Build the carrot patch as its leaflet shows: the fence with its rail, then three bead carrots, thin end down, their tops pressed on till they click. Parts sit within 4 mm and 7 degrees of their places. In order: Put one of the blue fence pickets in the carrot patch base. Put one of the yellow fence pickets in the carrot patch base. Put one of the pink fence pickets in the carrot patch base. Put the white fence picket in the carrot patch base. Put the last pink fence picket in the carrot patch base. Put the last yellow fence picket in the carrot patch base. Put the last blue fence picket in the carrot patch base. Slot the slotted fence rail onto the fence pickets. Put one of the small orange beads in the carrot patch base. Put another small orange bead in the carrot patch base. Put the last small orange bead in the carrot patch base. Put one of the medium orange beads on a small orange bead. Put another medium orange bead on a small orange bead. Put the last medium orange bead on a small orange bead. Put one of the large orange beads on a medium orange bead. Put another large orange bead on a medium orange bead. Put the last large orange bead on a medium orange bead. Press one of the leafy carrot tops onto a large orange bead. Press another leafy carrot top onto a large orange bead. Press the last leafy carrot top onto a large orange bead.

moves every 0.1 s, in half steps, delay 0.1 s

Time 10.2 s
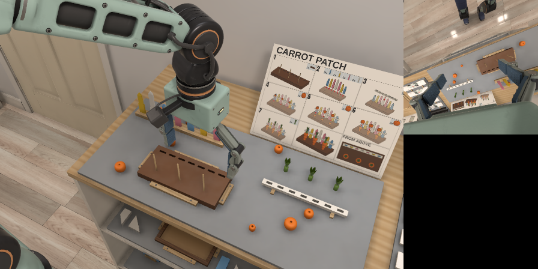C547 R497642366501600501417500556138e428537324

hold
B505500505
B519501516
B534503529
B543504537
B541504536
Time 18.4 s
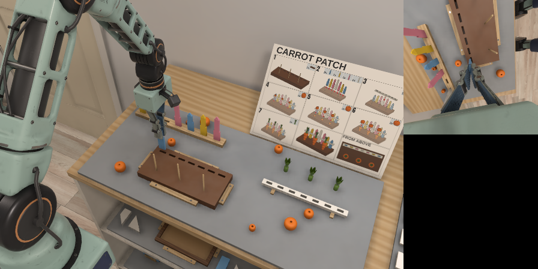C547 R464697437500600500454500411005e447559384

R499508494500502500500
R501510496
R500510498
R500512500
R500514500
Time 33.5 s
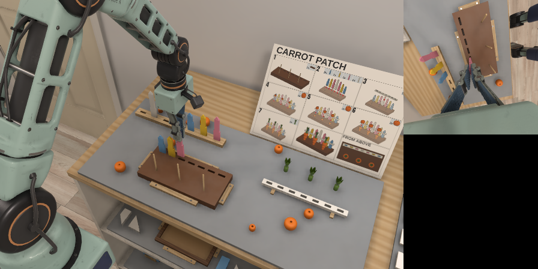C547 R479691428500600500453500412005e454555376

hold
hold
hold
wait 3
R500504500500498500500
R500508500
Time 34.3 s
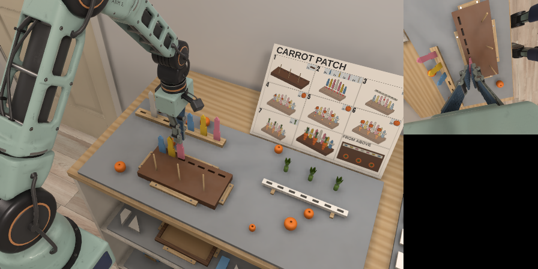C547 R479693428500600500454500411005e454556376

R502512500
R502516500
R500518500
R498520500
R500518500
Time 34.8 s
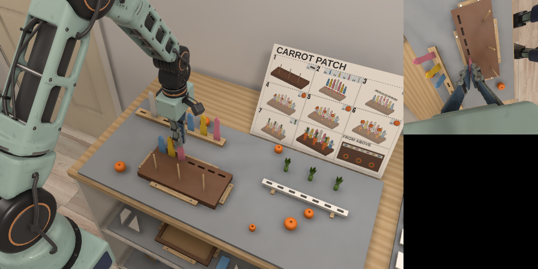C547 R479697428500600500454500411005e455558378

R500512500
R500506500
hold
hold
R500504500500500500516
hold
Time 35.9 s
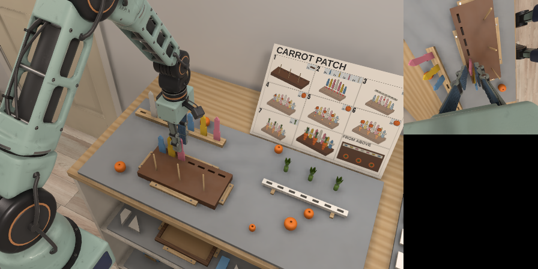C547 R479699428500600500454500411022e456560380

hold
R500474500e488486491
R500448502e478472479
R497432505
R493434515
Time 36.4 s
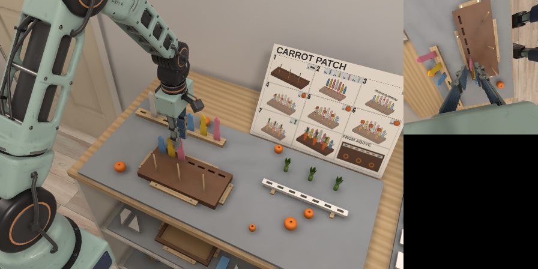C547 R479692428500600500454500411022e454557377

R478448544
R463466576
R455482594
R451492600
R450500599
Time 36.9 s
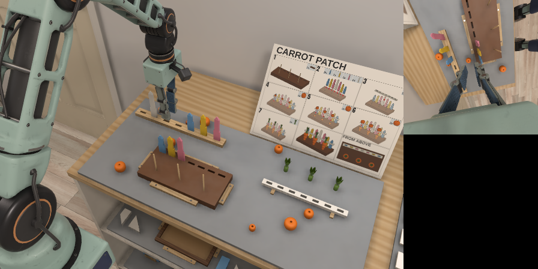C547 R470681445500600500454500411022e448556379

R450502599
R449504601502502500500
R452508598
R460514579
R471518559
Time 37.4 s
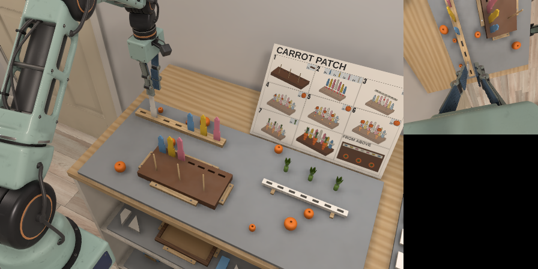C547 R456682472500600499453499411022e443569395

R485518531
R496518509
R500512500
R502504500
hold
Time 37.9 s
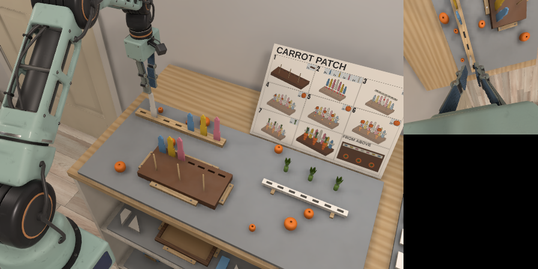C547 R453686478500600500454500411022e441576401

hold
hold
R498522500
R496544499500498500500
R496552499
R498542500
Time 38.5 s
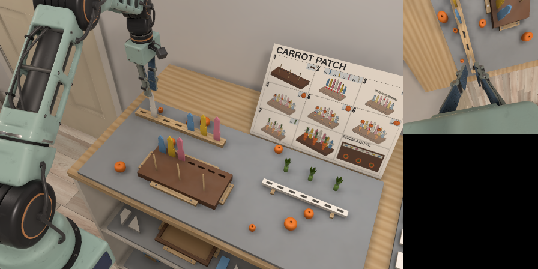C547 R453691478500600500454500411022e442578402

R500524500
hold
R500500500
R500500500500500500478
hold
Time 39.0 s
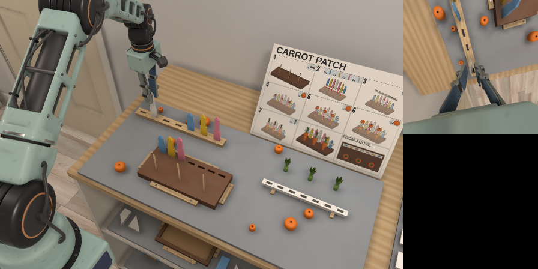C547 R453697477500600500454500411022e442581403

hold
hold
hold
hold
hold
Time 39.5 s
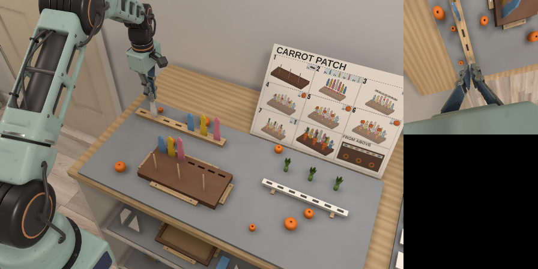C547 R453697478500600500454500411005e442581403

hold
R500478498
R497458493
R485460468
R480478440
R508486426
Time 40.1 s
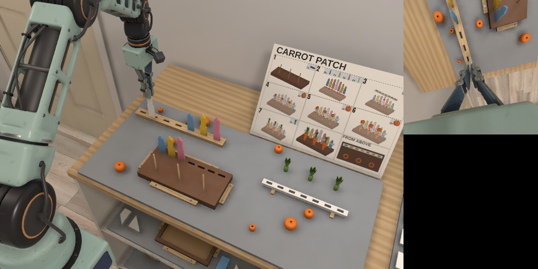C547 R451690473500600500454500411005e441575400

R545490424e515454458
R574492426
R585490431
R587488431
R587490431
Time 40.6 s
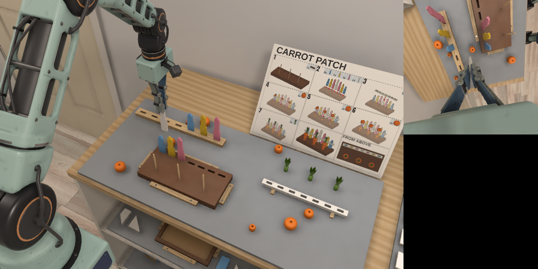C547 R467687453500600500454500411005e447563388

R587490431
R585490431
R565490426
R539494423
R507506430
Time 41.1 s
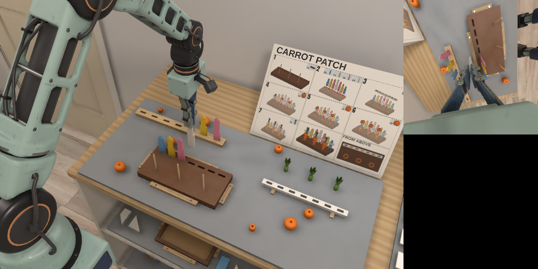C547 R488685434500600500454500411005e457557377

R485520448
R484526472
R494522490
R500514498
hold
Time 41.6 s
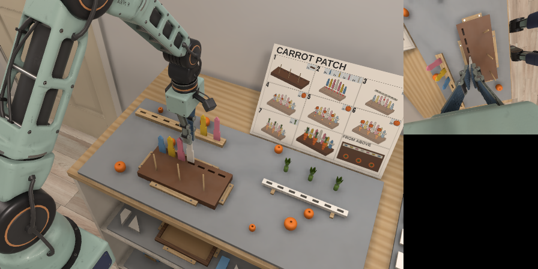C547 R487690424500600500454500411005e457555373

hold
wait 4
R500504502
R502508502
R502512500
R500516500
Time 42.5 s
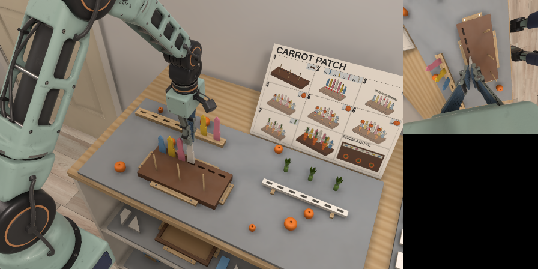C547 R487690424500600500454500411005e457556373

R500520500
R500520500
R500516500
R500512500
R500508500
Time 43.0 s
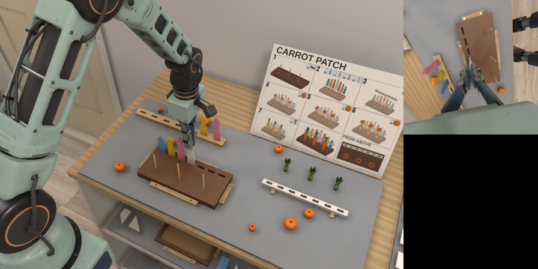C547 R487695424500600500454500411005e459558376

hold
hold
R500504500500500500516
hold
R500504500
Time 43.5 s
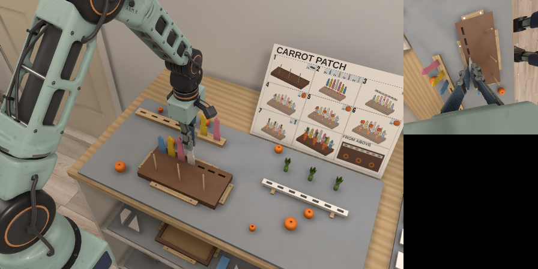C547 R487696424500600500454500411012e459558376

hold
hold
hold
hold
hold
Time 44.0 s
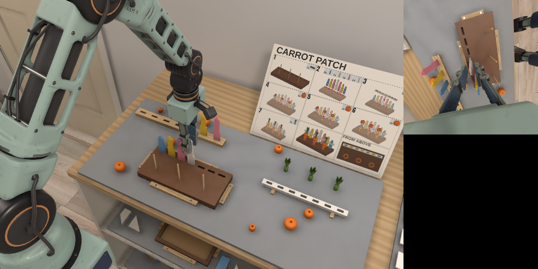C547 R487696424500600500454500411022e459558376

hold
hold
R500480500
R500458500
R500440500
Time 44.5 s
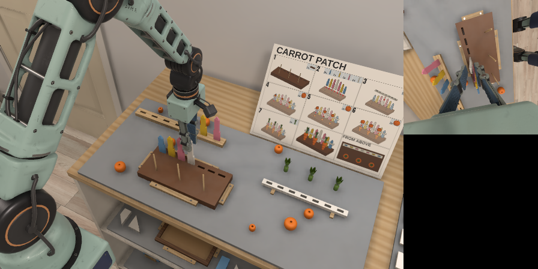C547 R487693424500600500454500411022e459558375

R503434503e475472476
R518446522
R534468542
R548492560
R556508570500502500500
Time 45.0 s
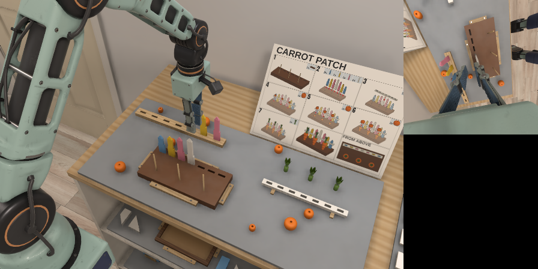C547 R492680431500600500454500411022e456554372

R558518572
R557522568
R545528555
R532530540
R516526522
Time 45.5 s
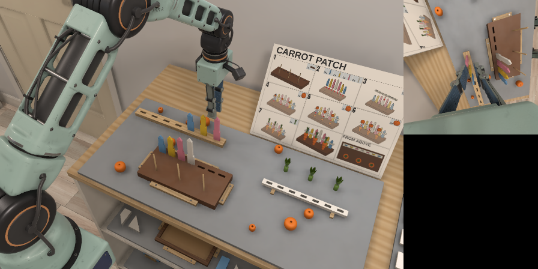C547 R506686448499600499454499411022e465569384

R505518507
R500510500
hold
R500502500
hold
